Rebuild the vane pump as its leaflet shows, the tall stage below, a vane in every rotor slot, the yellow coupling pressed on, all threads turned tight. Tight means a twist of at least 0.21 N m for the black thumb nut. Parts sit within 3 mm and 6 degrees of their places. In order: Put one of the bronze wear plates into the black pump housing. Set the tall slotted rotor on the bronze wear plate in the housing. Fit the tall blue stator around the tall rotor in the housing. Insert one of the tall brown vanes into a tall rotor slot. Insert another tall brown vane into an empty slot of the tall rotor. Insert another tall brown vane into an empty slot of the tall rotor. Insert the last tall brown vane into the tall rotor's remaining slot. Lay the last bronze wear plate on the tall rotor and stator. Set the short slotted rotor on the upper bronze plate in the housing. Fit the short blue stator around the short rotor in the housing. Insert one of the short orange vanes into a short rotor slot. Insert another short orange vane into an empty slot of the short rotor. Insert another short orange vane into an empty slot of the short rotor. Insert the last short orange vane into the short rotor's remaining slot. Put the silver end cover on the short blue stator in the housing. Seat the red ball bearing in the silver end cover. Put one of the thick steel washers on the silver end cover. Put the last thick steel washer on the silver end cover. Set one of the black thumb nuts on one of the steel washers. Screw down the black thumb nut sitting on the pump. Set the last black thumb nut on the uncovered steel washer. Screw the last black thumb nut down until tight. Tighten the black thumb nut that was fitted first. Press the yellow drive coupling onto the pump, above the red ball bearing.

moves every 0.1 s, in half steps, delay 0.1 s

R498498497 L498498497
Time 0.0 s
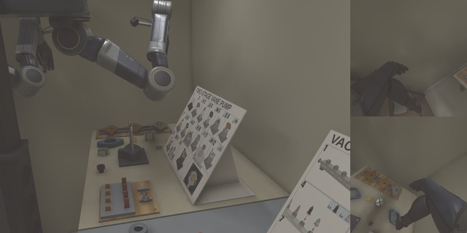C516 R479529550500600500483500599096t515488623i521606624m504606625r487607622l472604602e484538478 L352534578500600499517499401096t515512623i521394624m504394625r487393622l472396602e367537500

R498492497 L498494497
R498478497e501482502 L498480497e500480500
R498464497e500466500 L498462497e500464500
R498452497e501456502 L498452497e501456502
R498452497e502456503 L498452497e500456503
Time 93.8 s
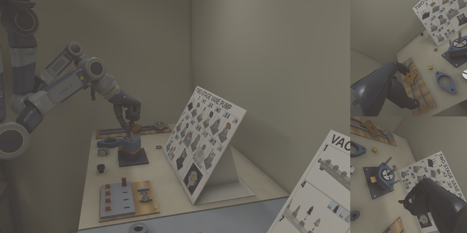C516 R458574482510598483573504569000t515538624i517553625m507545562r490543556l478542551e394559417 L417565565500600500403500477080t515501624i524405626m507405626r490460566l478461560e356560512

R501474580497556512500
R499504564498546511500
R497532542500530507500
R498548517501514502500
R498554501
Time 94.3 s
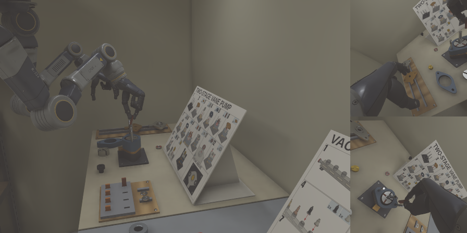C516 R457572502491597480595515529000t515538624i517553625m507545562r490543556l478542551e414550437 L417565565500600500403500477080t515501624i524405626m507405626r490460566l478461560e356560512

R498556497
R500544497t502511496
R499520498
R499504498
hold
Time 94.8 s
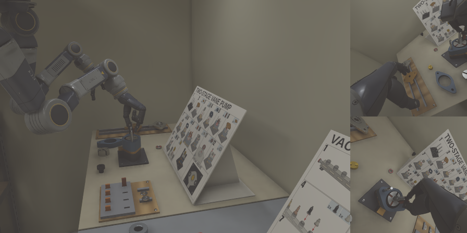C516 R458584503491598480595514527000t515539624i517553625m507545562r490543556l478542551e411552435 L417565565500600500403500477080t515501624i524405626m507405626r490460566l478461560e356560512

hold
R498498497
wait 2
R499504498501500502500
R499510498501498502500
R499510498
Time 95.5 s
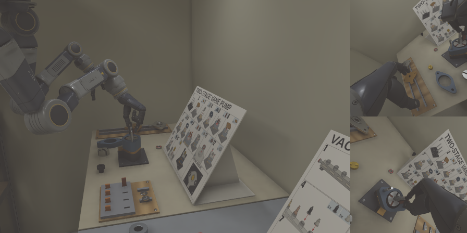C516 R458584503491598481595514527000t515539624i517554625m507545562r490543556l478542551e410552435 L417565565500600500403500477080t515501624i524405626m507405626r490460566l478461560e356560512

R498508497500500497500
R498504497503504488500
R496500495506506478500
R494500495508506474500
R495500496508506474500
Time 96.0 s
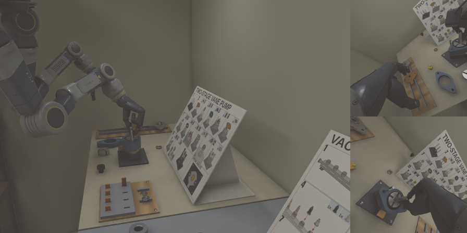C516 R458586503499599483596506526000t515539623i517554625m507545562r490543556l478542551e408554432 L417565565500600500403500477080t515501624i524405626m507405626r490460566l478461560e356560512

R496500498503504480500
R496502498497502490500
R493504500493502490500
R490504500492502489500
R494502499494502492500
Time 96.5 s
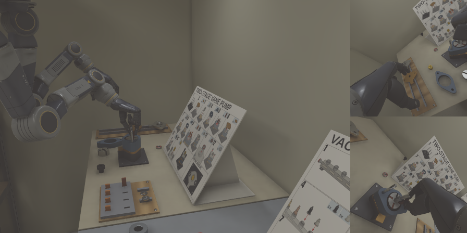C516 R457587503514598483597490522000t515539624i517554625m507545562r490543556l478542551e404555430 L417565565500600500403500477080t515501624i524405626m507405626r490460566l478461560e356560512

R496500498
hold
hold
hold
R498502501491498502500t503510497
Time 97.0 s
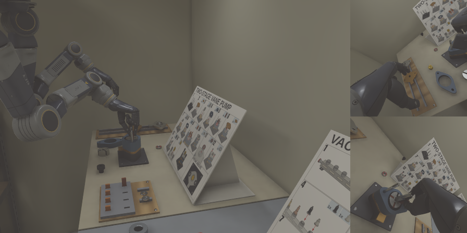C516 R457587503517596480597487522000t515539624i517554625m507545562r490543556l478542551e404555431 L417565565500600500403500477080t515501624i524405626m507405626r490460566l478461560e356560512

R498504507485498504500
R496504508489498506500
R496504505496498505500
hold
Rt502508497i501492497
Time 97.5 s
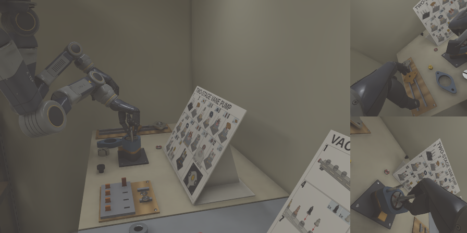C516 R456588504514595473597493524000t516539624i517554625m507545562r490543556l478542551e407553435 L417565565500600500403500477080t515501624i524405626m507405626r490460566l478461560e356560512

Rt500503499i500497499
Rt500499500i500501500
Rt500498500i500502500
Rt500497500i500503500
Ri500503500
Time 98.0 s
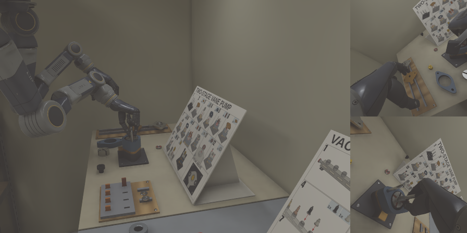C516 R456588504514595473597492524000t515537624i516555626m507545562r490543556l478542551e407553435 L417565565500600500403500477080t515501624i524405626m507405626r490460566l478461560e356560512

Ri500503500m500500501
Ri499503500m500500502r500498503l500499501
Rm500499507r500498506l501498505
Rt500499500m500499505r500499505l501498504
Rm499499507r500500503l501499506
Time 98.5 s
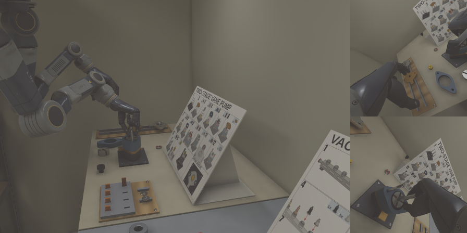C516 R456588504514595473597492524002t515535624i516560626m507544567r490541560l478540554e407553435 L417565565500600500403500477080t515501624i524405626m507405626r490460566l478461560e356560512

Rm499500505r500500502
Rm500500505r500500502l500500504
R499492498r500500502l500500502
R499452498r500500502
R498412497r500500502
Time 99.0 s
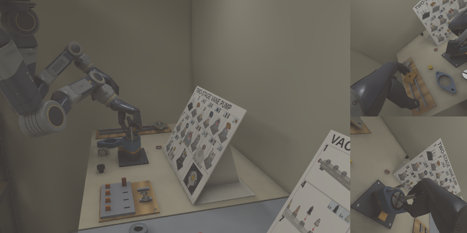C516 R456588504514595473597493524003t515534624i516560626m506544574r490541564l478539559e407553435 L417565565500600500403500477080t515501624i524405626m507405626r490460566l478461560e356560512

R499414488501494502500
R499438478501484504500
R499482453502468509500
R501522432507454512500
R498542418509444516500
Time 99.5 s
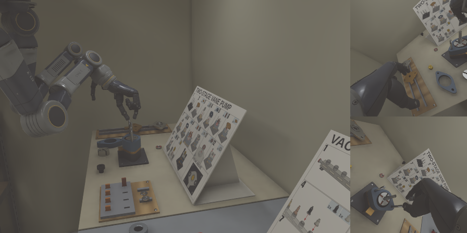C516 R456571499514596476593496537003t515534624i516560626m507544574r490541565l479539559e407554431 L417565565500600500403500477080t515501624i524405626m507405626r490460566l478461560e356560512

R498544411509438516500
R499544413508436514500
R501544416508438514500t500499501i500501500
R501546416509438516500
R503548415509434516500t500499500
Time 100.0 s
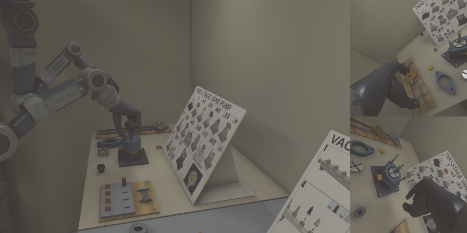C516 R456584476508599491558502582003t515534624i516560626m507544574r490541565l479539559e383560413 L417565565500600500403500477080t515501624i524405626m507405626r490460566l478461560e356560512

R502546413511434514500
R502544413511434514500t500499500
R500546414509432516500
R501544419508436517500
R500526447506460511500
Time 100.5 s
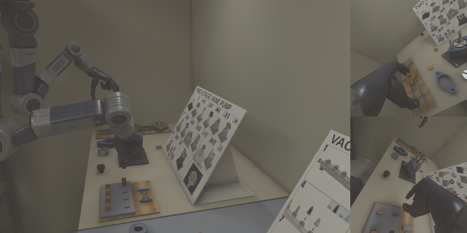C516 R457597453496600503499497600005t515532624i516561626m507544574r490541565l479539559e389560413 L417565565500600500403500477080t515501624i524405626m507405626r490460566l478461560e356560512

R498508481501484504500
hold
hold
hold
hold
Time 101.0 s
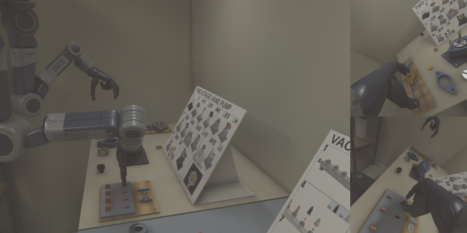C516 R456601446490599504481494598005t515532625i516561626m507544574r490541565l479539559e396559412 L417565565500600500403500477080t515501624i524405626m507405626r490460566l478461560e356560512

hold
hold
hold
R498500501
hold
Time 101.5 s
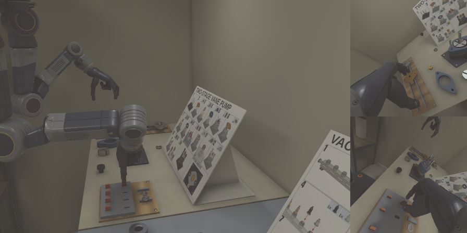C516 R457601446490599504481494598005t515532625i516561626m507544574r490541565l479539559e396559412 L417565565500600500403500477080t515501624i524405626m507405626r490460566l478461560e356560512

hold
R497498500
hold
R497500500
R497510500
R497520500
R498518501
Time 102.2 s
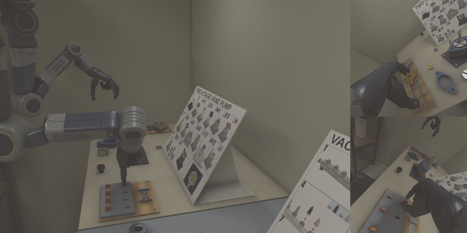C516 R456603447490599504481494598005t515532625i516561626m507544574r490541565l479539559e396559412 L417565565500600500403500477080t515501624i524405626m507405626r490460566l478461560e356560512

R498514501
hold
hold
Rt500504500i500496500
Rt500506500i501495500
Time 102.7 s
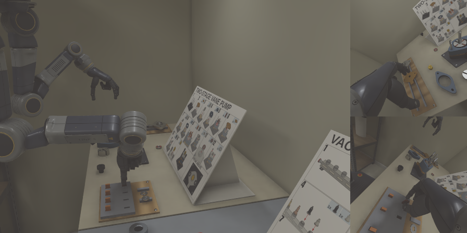C516 R456605447490599504481494598005t515532625i516561626m507544574r490541565l479539559e396559412 L417565565500600500403500477080t515501624i524405626m507405626r490460566l478461560e356560512

Rt500506500i501494500
Rt500506500i501494500
Rt500505500i501495500
R499500498t500503499i500496499
Rt501507497i501492497m500500498r500500499l500500499
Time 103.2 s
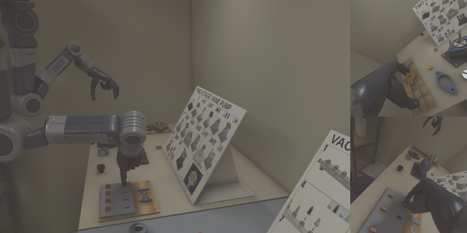C516 R457605447490599504481494598000t515538625i517555626m507544574r490541565l479539559e396559412 L417565565500600500403500477080t515501624i524405626m507405626r490460566l478461560e356560512

Rt501512495i502489495m500500497r500500497l501500497
Rt501514495i501492496m500500497
Ri501493496m500500497r500500497
Rt501513495m500500497r500500497l500500498
Rt502514495m500500497l500500498
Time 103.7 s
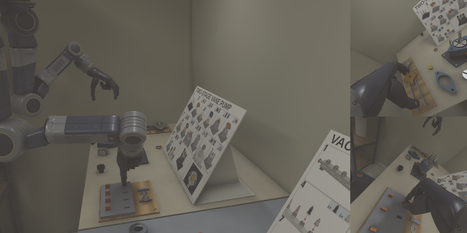C516 R457605447490599504481494598000t515538624i516553626m507544570r490541562l479540556e396559412 L417565565500600500403500477080t515501624i524405626m507405626r490460566l478461560e356560512

Rt502511496i502490496m500500497r500500497l500500498
R497496500m500500497l500501498
R497480500i502488496m500500497r500501497l500501498
R498462504
R503452533497500502500m500500497l500501498
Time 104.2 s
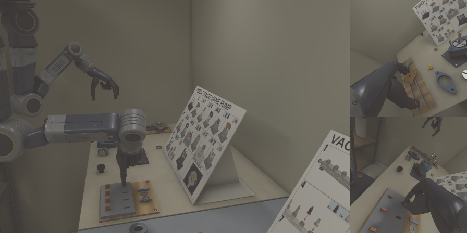C516 R456602447490599504481494598000t515540624i516554626m507544565r490541558l479541553e396559412 L417565565500600500403500477080t515501624i524405626m507405626r490460566l478461560e356560512

R504448568492498506500m500501498r499501499
R504446588489498508500
R505446592489498508500
R504448590489498508500r500501499
R504448590489498508500
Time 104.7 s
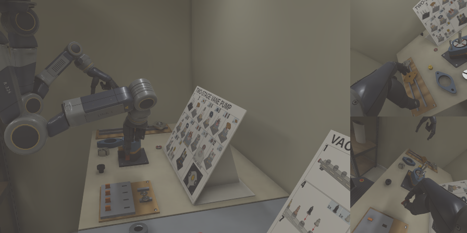C516 R458588467483598494479502598000t515539624i516554626m507545563r490542557l478541551e406556415 L417565565500600500403500477080t515501624i524405626m507405626r490460566l478461560e356560512

R505448589489498508500
R505448589490498507500
R504448590490498507500
R502448589489498508500
R504454588490498507500
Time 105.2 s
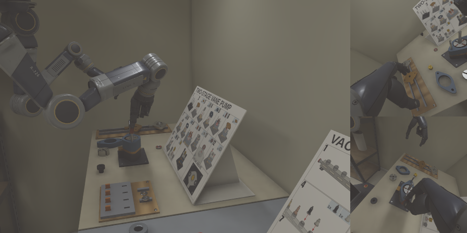C516 R459573492475595483476512596000t515539624i516554626m507545563r490543556l478541551e424546428 L417565565500600500403500477080t515501624i524405626m507405626r490460566l478461560e356560512

R503466583490498507500
R504496568492500506500
R502526549495500504500
R500544523
R498552504
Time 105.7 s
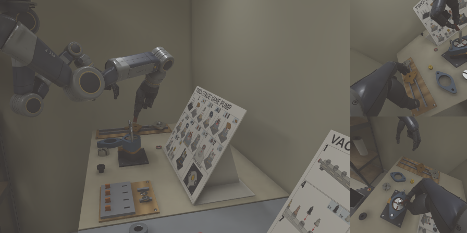C516 R460573511470592474474518595000t515539624i516554626m507545563r490543556l478541551e433531445 L417565565500600500403500477080t515501624i524405626m507405626r490460566l478461560e356560512

R499556496
R499552496
R499532498
R499510498
hold
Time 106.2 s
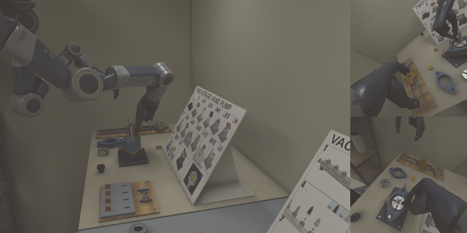C516 R460584511470592475474518595000t515539624i516554626m507545563r490543556l478541551e432533445 L417565565500600500403500477080t515501624i524405626m507405626r490460566l478461560e356560512

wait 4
R498498497
hold
hold
R496504495
R495508496
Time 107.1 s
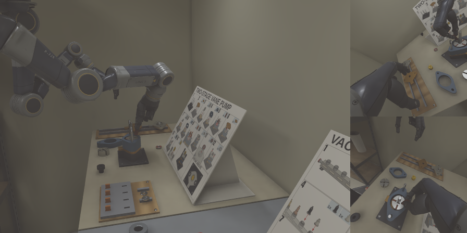C516 R460584511470592475474518595000t515539624i516554626m507545563r490543556l478541551e432533445 L417565565500600500403500477080t515501624i524405626m507405626r490460566l478461560e356560512

R496508498
R499506498
R499504496510502503500t503510497
R501500494522506506500
R502498493526508508500
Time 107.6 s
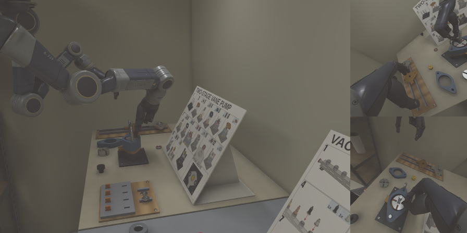C516 R460586511469593480475512596000t515539624i516554626m507545563r490543556l478541551e431534444 L417565565500600500403500477080t515501624i524405626m507405626r490460566l478461560e356560512

R502498493526508508500
R499500496521506501500
R496500495512502493500e490518477
R494502492510500487500
R494504489512502483500
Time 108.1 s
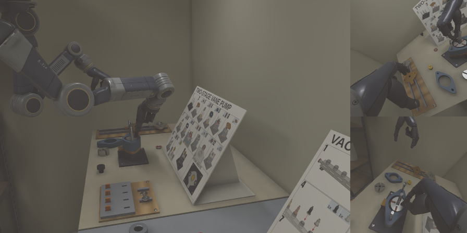C516 R460586511468595499479494598000t516539624i516554626m507545563r490543556l478541551e427541437 L417565565500600500403500477080t515501624i524405626m507405626r490460566l478461560e356560512

R494502492509502488500
R496502495
hold
hold
hold
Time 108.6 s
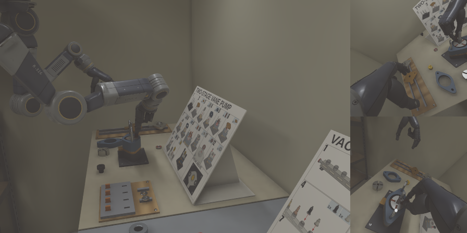C516 R460587510474597505480490597000t516539624i516554626m507545563r490543556l478541551e424545433 L417565565500600500403500477080t515501624i524405626m507405626r490460566l478461560e356560512

hold
R497494500493498500500
R497486502486496501500
R498488507478496504500
R498494507471494505500t501510497
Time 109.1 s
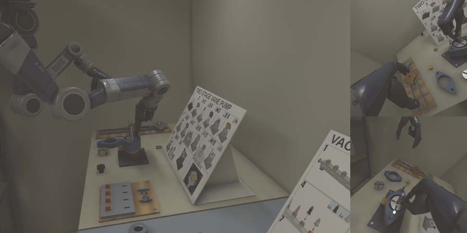C516 R460585510473596494478500598000t516539624i516554626m507545563r490543556l478541551e427541437 L417565565500600500403500477080t515501624i524405626m507405626r490460566l478461560e356560512

R499494508469492506500
R499494506471494505500
R498494501481498502500
hold
hold
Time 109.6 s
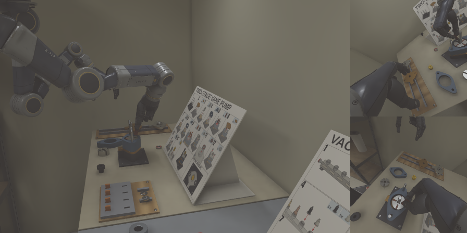C516 R460584511470592473474519595000t516539624i516554626m507545563r490543556l478541551e432532445 L417565565500600500403500477080t515501624i524405626m507405626r490460566l478461560e356560512

hold
R499500498
hold
hold
hold
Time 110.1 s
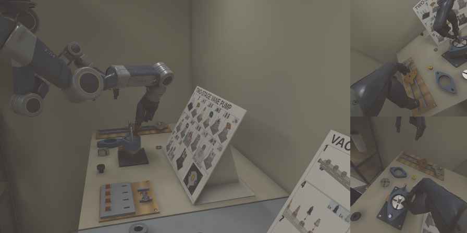C516 R460584511470592474474519595000t516539624i516554626m507545563r490543556l478541551e432532445 L417565565500600500403500477080t515501624i524405626m507405626r490460566l478461560e356560512

R497502500
R496508501
R497508500503498500500
R499506498503500500500
R500502497512504503500
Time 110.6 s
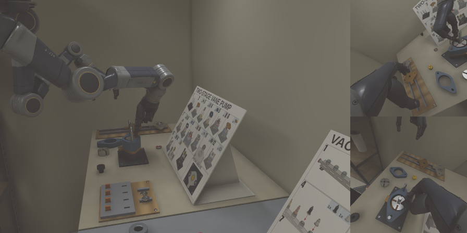C516 R460586512470592475473518595000t516539624i516554626m507545563r490543556l478541551e432532445 L417565565500600500403500477080t515501624i524405626m507405626r490460566l478461560e356560512

R501500494522506506500
R501500492526508508500
R502500493526508508500
R499500496518506501500
R496500495512502493500
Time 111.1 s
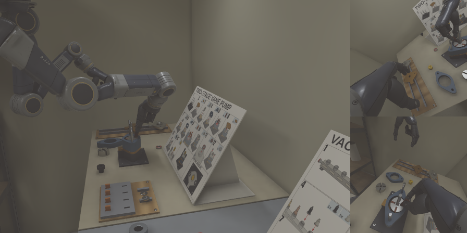C516 R461586511464593495479497598000t516539624i516554626m507545563r490543556l478541551e430538440 L417565565500600500403500477080t515501624i524405626m507405626r490460566l478461560e356560512

R495502494512500486500
R494504492512502483500t500510497i502488495
R494502492509502488500
R496500495
hold
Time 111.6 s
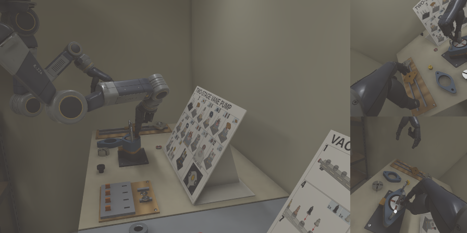C516 R460587510475597505479490597000t515539624i516554625m507545563r490543556l478541551e424545434 L417565565500600500403500477080t515501624i524405626m507405626r490460566l478461560e356560512

hold
hold
hold
hold
hold
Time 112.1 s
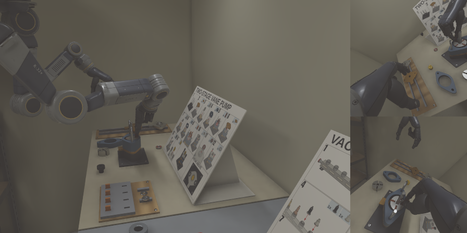C516 R460587510475597504479490597000t515539624i516554625m507545563r490543556l478541551e424545434 L417565565500600500403500477080t515501624i524405626m507405626r490460566l478461560e356560512

R495502496502500489500
R489504496501500479500
R488506494499500483500
R491506494498500491500
R495508496498498497500
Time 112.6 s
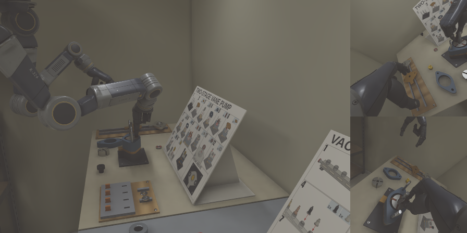C516 R459588510486599504478493597000t515538624i516553625m507545563r490543556l478541551e420548432 L417565565500600500403500477080t515501624i524405626m507405626r490460566l478461560e356560512

R496508498497498500500
R496504498497500500500
Rt501508497i501492497
Rt500503499i500497499
Rt500499500i500501500
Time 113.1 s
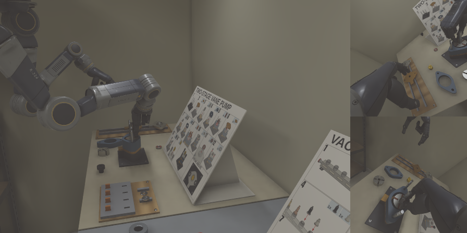C516 R458590509486599502478495597000t515538624i516554625m507545563r490543556l478541551e419548431 L417565565500600500403500477080t515501624i524405626m507405626r490460566l478461560e356560512

Rt500498500i500502500
R499500498t500497500i499503500
Rt500496500i499503500
Rt500497500m500500501r500500501
Ri500502500m500501503r500498503l500499504
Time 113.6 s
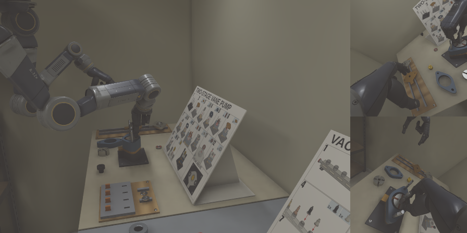C516 R458590509486599502478495597002t514534625i516557625m507545563r490543556l478541551e419548431 L417565565500600500403500477080t515501624i524405626m507405626r490460566l478461560e356560512

Rt501500500i500502500m500498507r500498506l500499503
Rm500499504r500499504l501498506
Rm500498505l501499504
Rm500499504r500500502l501499504
Rl500500502
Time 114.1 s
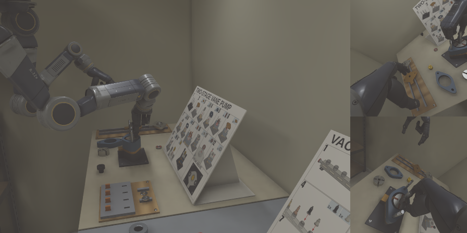C516 R458590509486599502478495597003t515533625i516559625m507543570r490541562l479539558e419548431 L417565565500600500403500477080t515501624i524405626m507405626r490460566l478461560e356560512

Rm499500502r500500502
Rm499501502r500500502l500500501 Lt500501500i500499500r500500501
Rr500500502 Lt500504500i499495500m499497500r500502512l501501504
Rr500500502 Lt500508500i498492500m498493500r498488541l501500525
Lt500509499i498493499m498490500r497456553l497476546
Lt500507499i498494499m498492500r498439540l492441539
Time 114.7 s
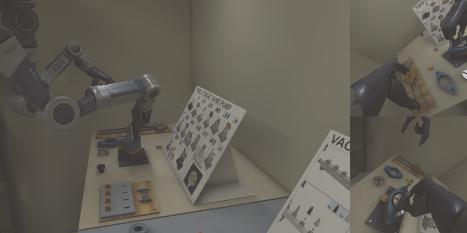C516 R458590509486599502478495597003t515533625i516559625m506544574r490541565l479539560e419548431 L417565565500600500403500477093t515508624i522398625m505400626r489458596l480464576e356560512

Lm499495499r500451515l492438516
Lr501473500l496463497
Lr500487498l500485494
R499492498 L501502502t500499500i500499500m500501500r500494499
R499454498 L519526515r500498499
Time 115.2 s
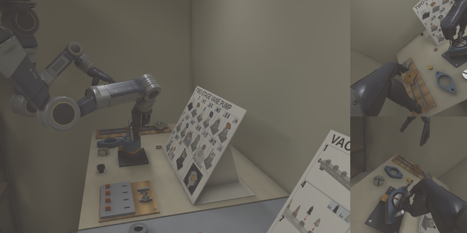C516 R458590509486599502478495597003t515533625i516559625m506544574r490541566l479539560e419548431 L417565565500600500403500477096t515512623i521396625m504394625r488395622l472398604e356560512

R498416497 L537550532503502500500i501500500r500501500
R498404494500502500500 L545560539506502501500m500501500
R498414484500508500500 L546562540t500499500i500501500m500502500r500501500l500501501
R495446454497522500500 L546562540504500499500
R491480422497536500500 L545562539506500501500t500499501i500501500r500501500
